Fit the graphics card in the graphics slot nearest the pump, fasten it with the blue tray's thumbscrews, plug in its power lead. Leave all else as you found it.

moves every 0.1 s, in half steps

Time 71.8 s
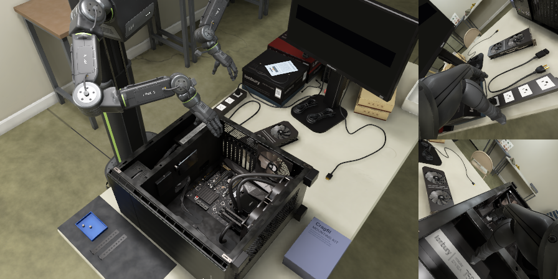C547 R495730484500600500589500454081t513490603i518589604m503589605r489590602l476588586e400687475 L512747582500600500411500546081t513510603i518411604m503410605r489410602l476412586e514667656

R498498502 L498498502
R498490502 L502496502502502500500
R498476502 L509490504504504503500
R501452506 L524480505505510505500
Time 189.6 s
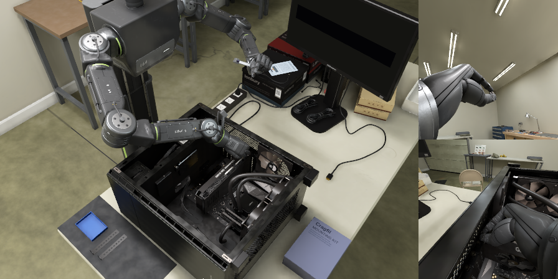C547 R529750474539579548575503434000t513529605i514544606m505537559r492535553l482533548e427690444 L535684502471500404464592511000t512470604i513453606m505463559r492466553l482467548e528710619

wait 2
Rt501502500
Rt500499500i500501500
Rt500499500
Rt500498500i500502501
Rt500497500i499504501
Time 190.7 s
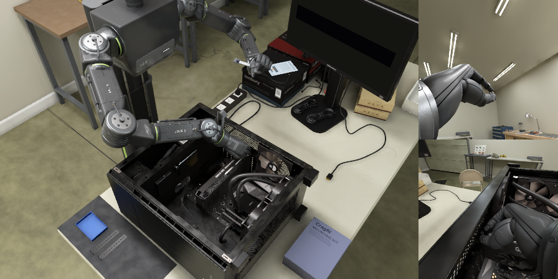C547 R529750474539579548575503434006t512525604i513551606m505537560r492535553l482534548e427690444 L535684502471500404464592511000t512470604i513453606m505463559r492466553l482467548e528710619

Rl500500501
Rm500500501
R496498499r500499501
R495494497l500499501
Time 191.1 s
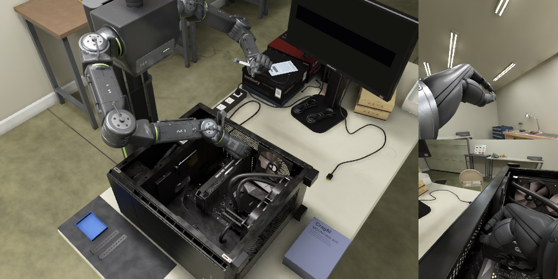C547 R529750474539579548575503434006t513526605i513552606m505537562r492534555l482534549e427690444 L535684502471500404464592511000t512470604i513453606m505463559r492466553l482467548e528710619

R491492492
R486486487
R480478480t500501500e482474486
R471462472e473462480
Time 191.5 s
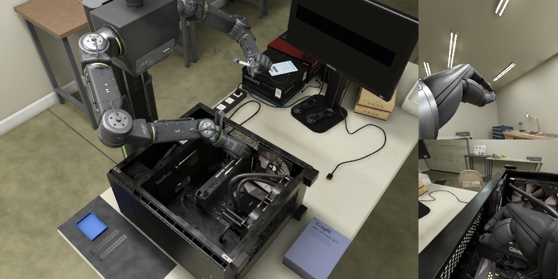C547 R527747472539579548575503434006t512526605i513552606m505537562r492534555l482533550e425688443 L535684502471500404464592511000t512470604i513453606m505463559r492466553l482467548e528710619

R466442467e462444474
R463418462
R465398462
R468384467502500498500
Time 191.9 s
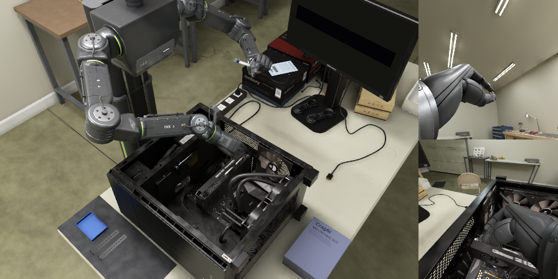C547 R522734465539579547574503433005t513527605i513552606m505537562r492534555l482533550e419679439 L535684502471500404464592511000t512470604i513453606m505463559r492466553l482467548e528710619

R473382474504500499500e460416484
R480396486511500496500e467432489
R494418501520500492500e479454494
R505444515529500486500
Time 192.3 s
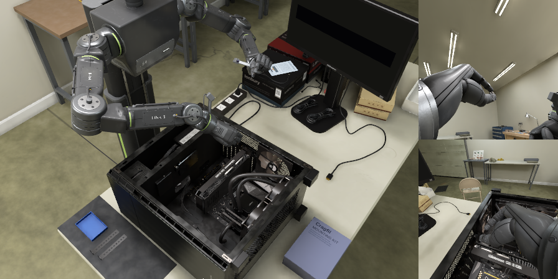C547 R519718463542574553574506433005t513527605i513552606m505537562r492534555l482533550e413667436 L535684502471500404464592511000t512470604i513453606m505463559r492466553l482467548e528709619

R515462527538500483500
R520474533542500482500 L495498493
R520478535545500480500 L490498478
R518478534545502480500 L483498454
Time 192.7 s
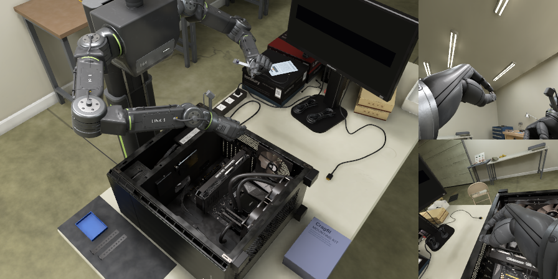C547 R523713469548556568575513435005t513527605i513552606m505537562r492534555l482533550e412670436 L535684500471500404464592511000t512470604i513453606m505463559r492466553l482467548e528710617

R516476532545502480500 L474496425
R514474529544502482500 L470496416
R513474527546500483500 L471496423
R511474525546500483500 L478498447
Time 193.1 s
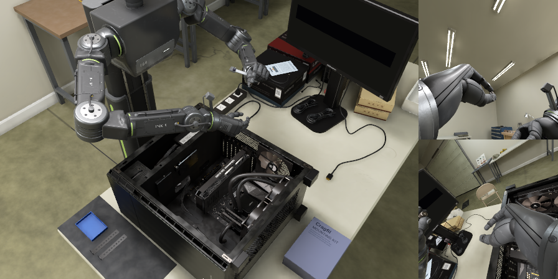C547 R526708474553532579576522439005t513527605i513552606m505537562r492534555l482533550e413674437 L531684488471500404464592511000t512470604i513453606m505463559r492466553l482467548e528716605

R509472524546500483500 L487496473
R508470522546500483500 L494498491
R506468520546498485500
R503468515546498485500e524474503
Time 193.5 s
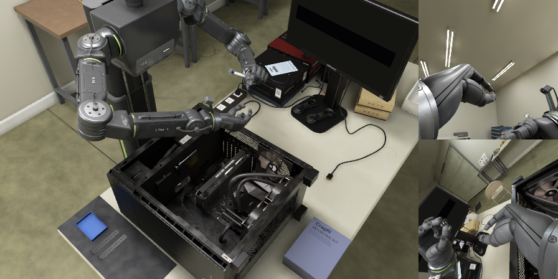C547 R527703477554506584579530447005t513527605i513552606m505537562r492534555l482533550e415674437 L530684485471500404464592511000t512470604i513453606m505463559r492466553l482467548e527718601

R502468513546498485500e520484502
R498470510546498485500
R496470507546496485500
R495468503546496485500
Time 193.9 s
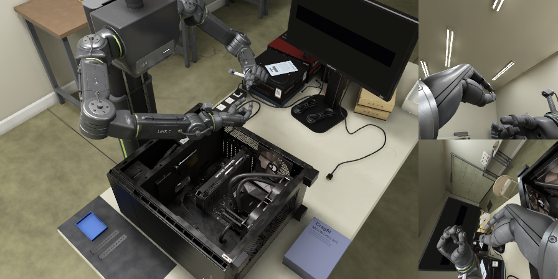C547 R527697478552480583583536456005t513527605i513552606m505537562r492534555l482533550e417672437 L530684485471500404464592511000t512470604i513453606m505463559r492466553l482467548e527719601

R494468501546494485500
R492470498544494484500
R490472498542494484500
R491476496537496487500
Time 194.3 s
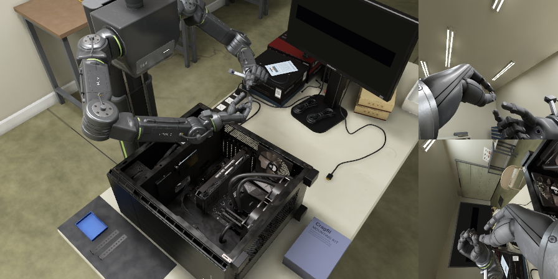C547 R526692478547456576587538468005t513527605i513552606m505537562r492534555l482533550e418674438 L530684485471500404464592511000t512470604i513453606m505463559r492466553l482467548e527719601

R493482496529498489500
R495488497520498494500
hold
hold
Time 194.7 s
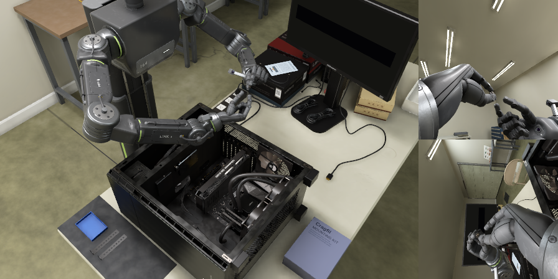C547 R526689477545446571589538474005t513527605i513552606m505537562r492534555l482533550e418677438 L530684485471500404464592511000t512470604i513453606m505463559r492466553l482467548e527719601

hold
R497498504
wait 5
R500500502
hold
hold
hold
R501496506502500498500t500499500i500501500
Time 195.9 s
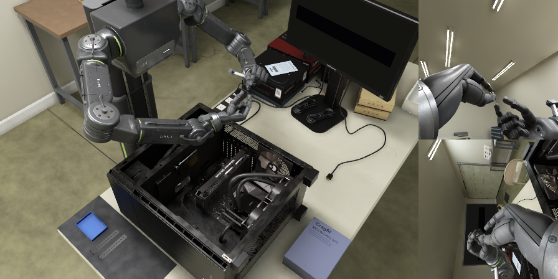C547 R526689477545446571589538474005t513527605i513552606m505537562r492534555l482533550e419677438 L530684485471500404464592511000t512470604i513453606m505463559r492466553l482467548e527719601

R504492511507498497500t500498500i499502500
R509488518511498496500
R512486523513498495500i500501500
R513486525511498496500
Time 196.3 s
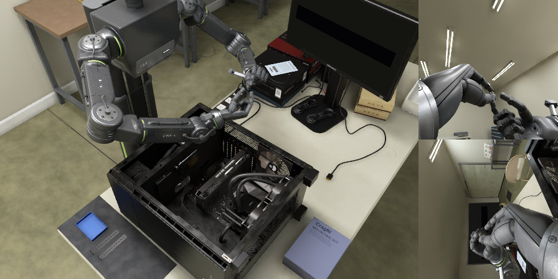C547 R527688480543441568590538477008t512525605i513553606m505537562r492534555l482533550e421678439 L530684485471500404464592511000t512470604i513453606m505463559r492466553l482467548e527719601

R510486520509498498500
R507488516
R504490511502500498500
hold
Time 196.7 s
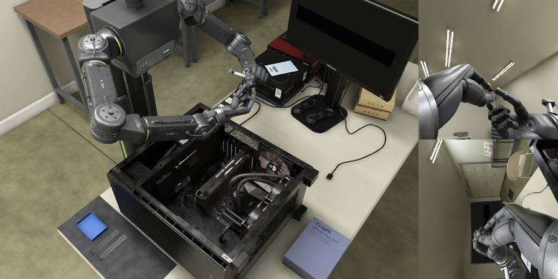C547 R529686482542438567590537478008t512525605i513553606m505537562r492534555l482533550e423679440 L530684485471500404464592511000t512470604i513453606m505463559r492466553l482467548e527719601

hold
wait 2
Rt500507500i500494500
hold
Rt500507500i501494500
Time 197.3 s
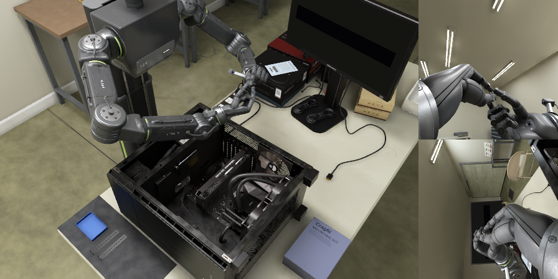C547 R529686482542438567590537478001t512529605i513549606m505537562r492534555l482533550e423680440 L530684485471500404464592511000t512470604i513453606m505463559r492466553l482467548e527719601

Rt500506499i501494499
Rt501505498i501495498
Rt501505498m500500499r500500499l501500499
Rm500500498r500500498l501500498
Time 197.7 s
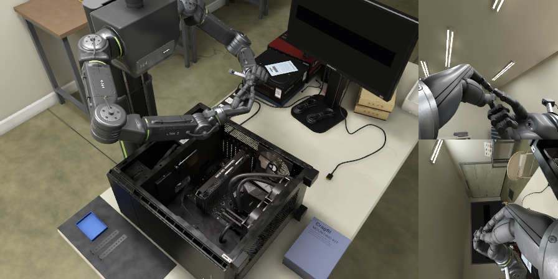C547 R529686482542438567590537478000t513530605i514548605m505537562r492534555l482533549e423680440 L530684485471500404464592511000t512470604i513453606m505463559r492466553l482467548e527719601

Ri500497499
hold
hold
Lt500498500i500502500
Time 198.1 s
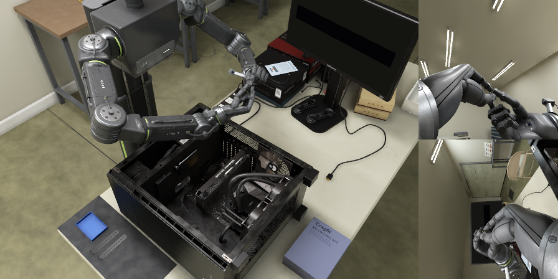C547 R529686482542438567590537478000t513531605i513548606m505537560r492534553l482533548e423680440 L530684485471500404464592511000t512470604i513452606m505463559r492466553l482467548e527719601

Lt501500500i500500501
Lt500501500i500499500
Lt500502500i500499499
Lt500503500i500498499
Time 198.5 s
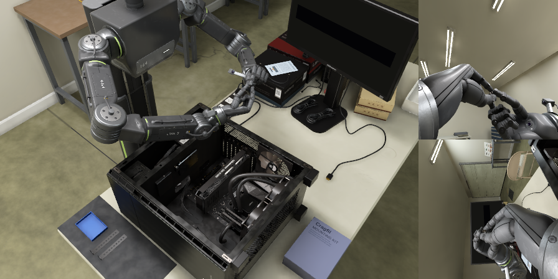C547 R529686482542438567590537478000t513531605i513548606m505537560r492534553l482533548e423680440 L530684485471500404464592511002t512472605i513451606m505463559r492466553l482467548e527719601

Lt500503500i499497500
Li499495500
Lm500500502r500500501l500500501
Lr500500502
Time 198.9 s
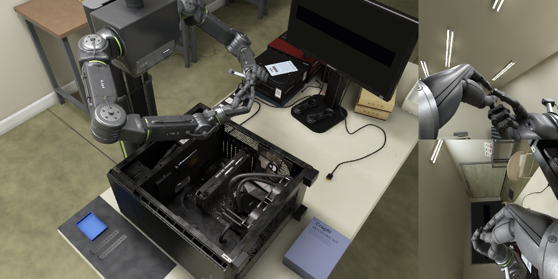C547 R529686482542438567590537478000t513531605i513548606m505537560r492534553l482533548e423680440 L530684485471500404464592511007t512474605i513447606m505463561r492466554l482467549e527719601

Lt501500500i500499500l500500501
Lm500500501l500500501
Lm500500501
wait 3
L499498504
L500498508
L501498515
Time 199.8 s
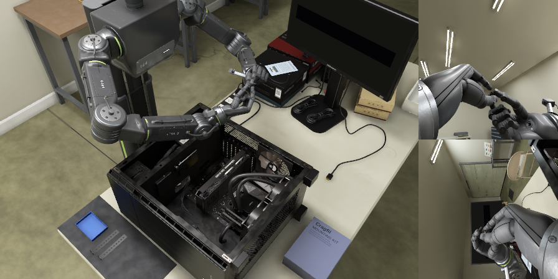C547 R529686482542438567590537478000t513531605i513548606m505537560r492534553l482533548e423680440 L530684486471500404464592511007t513474605i513447606m505463562r492466555l482467550e528718602

L504500521
L508500532
L513502547
L519502567
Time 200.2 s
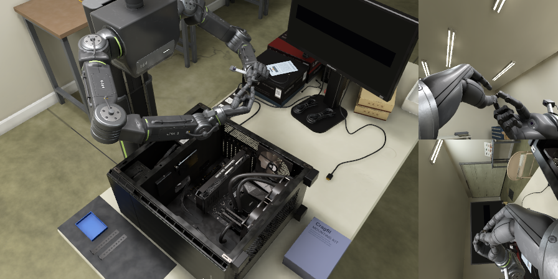C547 R529686482542438567590537478000t513531605i513548606m505537560r492534553l482533548e423680440 L532684491471500404464592511007t513474605i513447606m505463562r492466555l482467550e528717606

L520504575498500498500
L519502569
L513502549
L505500527
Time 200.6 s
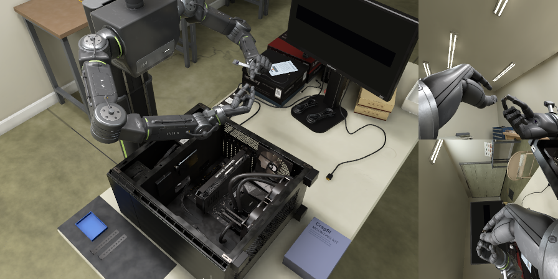C547 R529686482542438567590537478000t513531605i513548606m505537560r492534553l482533548e423680440 L535685502472500404464593511007t513474605i513447606m505463562r492466555l482467550e528712617

L500500510500500500500
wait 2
L498498502
R496500501
R491508492
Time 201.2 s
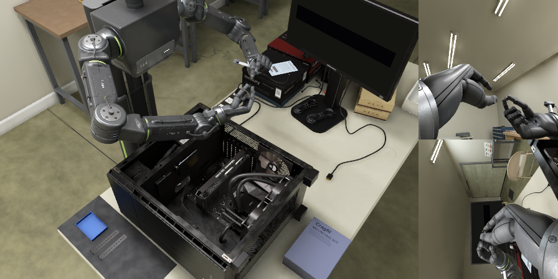C547 R529686482542438567590537478000t513531605i513548606m505537560r492534553l482533548e423680440 L535685502472500404464593511007t513474605i513447606m505463562r492466555l482467550e528711618

R487516485498500502500
R484526476491502502500
R485532474485502505500
R490532480474504509500
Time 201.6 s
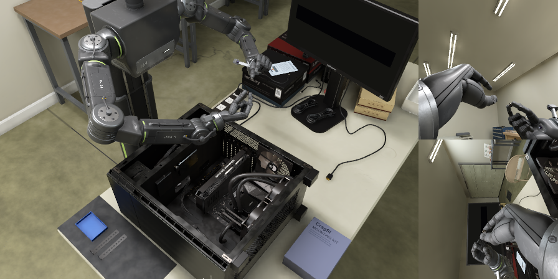C547 R527690479543443570589538476000t513531605i513548606m505537560r492534553l482533548e421680439 L535685502472500404464593511007t513474605i513447606m505463562r492466555l482467550e528711618

R498528487465506511500
R503524495459508512500
R506520499456508514500e497470495
R504522499454506515500e499470496
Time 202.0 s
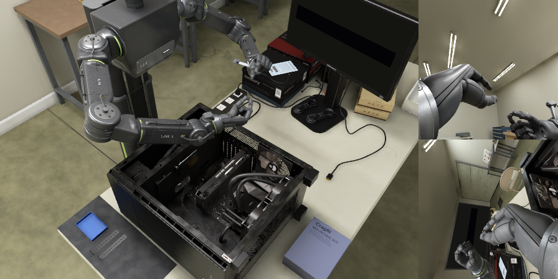C547 R528695478550462578585537464000t513531605i513548606m505537560r492534553l482533548e419677438 L535685502472500404464593511007t513474605i513447606m505463562r492466555l482467550e528711618

R503522496454506515500
R501522494454504515500
R500522492454504513500
R498522489454504513500
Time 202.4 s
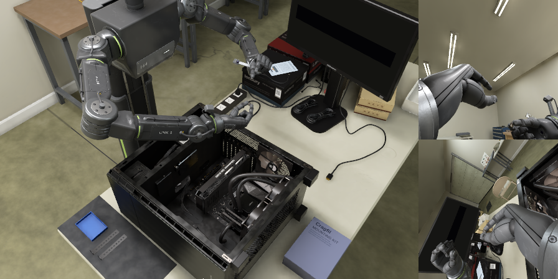C547 R529700477554488583581533452000t513531605i513548606m505537560r492534553l482533548e418673438 L535685502472500404464593511007t513474605i513447606m505463562r492466555l482467550e528712618

R496522487454504515500
R495522485454504515500t500504499i501496499m500500499r500501499
R493522482454502515500
R491522482454502515500
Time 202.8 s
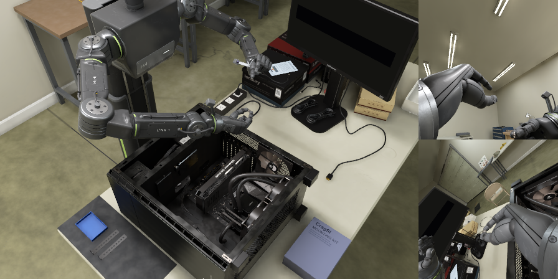C547 R528705474555514582578526443000t512531605i514548606m505537559r492534553l482533548e416672437 L535685502472500404464593511007t513474605i513447606m505463562r492466555l482467550e528712618

R490522480454500515500
R486520477454500517500
R485518474454500517500
R483518472456500518500
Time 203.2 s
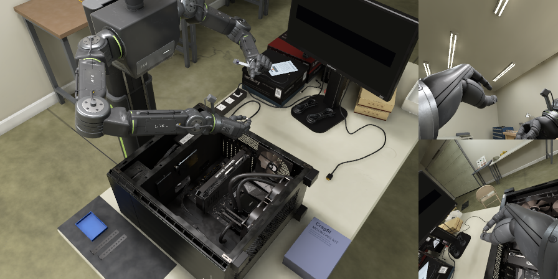C547 R527709469553540575576518437000t512531605i514548606m505537559r492534553l482533548e414670437 L535685502472500404464593511007t513474605i513447606m505463562r492466555l482467550e528712618

R482516470456500518500
R478516467455500520500
R476514467455498520500
R476514465457498520500
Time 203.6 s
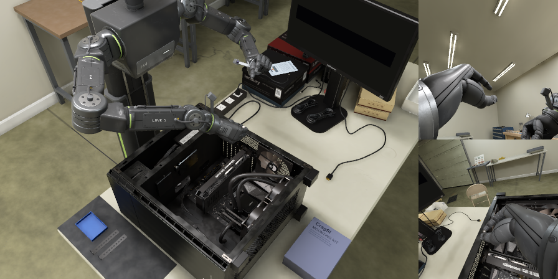C547 R523713463547562563575510434000t512531605i514548606m505537559r492534553l482533548e414666437 L535685502472500404464593511007t513474605i513447606m505463562r492466555l482467550e528712618

R476516467459498520500
R484528478466498518500
R494544491473498515500
R507566507482500509500e536526505
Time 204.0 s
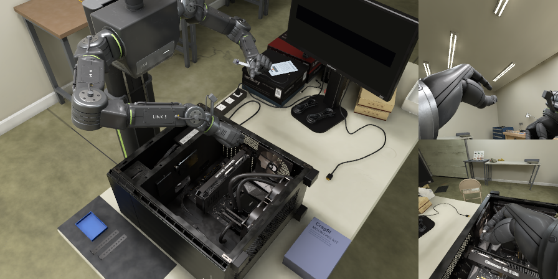C547 R521718459540577550575504434000t512531605i514548606m505537559r492534553l482533548e414663437 L535685502472500404464593511007t513474605i513447606m505463562r492466555l482467550e528712618

R518584522
R526596532496500501500
R529602536
R527600536
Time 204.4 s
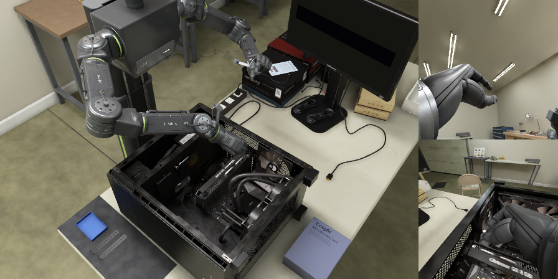C547 R525734464539579548575504434000t512531605i514548606m505537559r492534553l482533548e421672438 L535685502472500404464593511007t513474605i513447606m505463562r492466555l482467550e528711618

R526594534
R521574529
R514554521
R507530514
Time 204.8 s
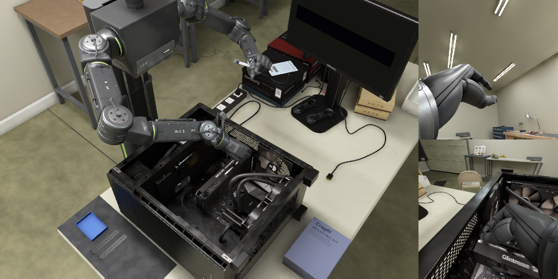C547 R529746468539579548575504434000t512531605i514548606m505537559r492534553l482533548e427683442 L535685502472500404464593511007t513474605i513447606m505463562r492466555l482467550e528711618

hold
hold
hold
hold
R502500502
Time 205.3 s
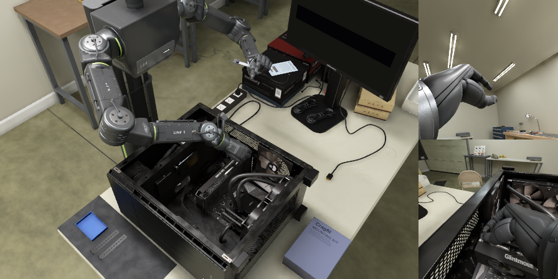C547 R529747468539579548575503434000t512531605i514548606m505537559r492534553l482533548e427685442 L535685502472500404464593511007t513474605i513447606m505463562r492466555l482467550e528711618

R505502507e513496505
R510502512
R513504517
R515506517
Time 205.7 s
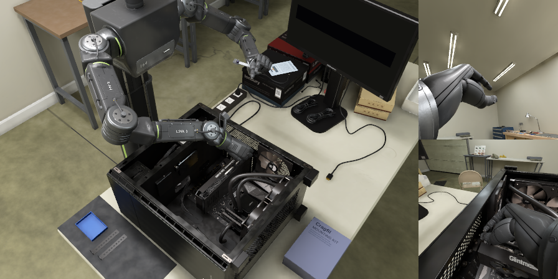C547 R531748470539579548575503434000t512531605i514548606m505537559r492534553l482533548e429685443 L535685502472500404464593511007t513474605i513447606m505463562r492466555l482467550e528711618

R513508517
R510508512
R505510507
R501510504
